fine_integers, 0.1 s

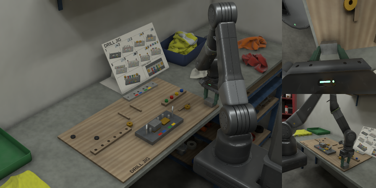R 379 -326 42, 0 1 -100, 100 -6 0, 54. Base. Camera -458 1136 1163, 56 -62 -55, -74 -68 0
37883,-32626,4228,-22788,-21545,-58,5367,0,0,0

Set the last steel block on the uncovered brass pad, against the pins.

37960,-32553,6937,-23326,-21080,-57,4365,3,5,0
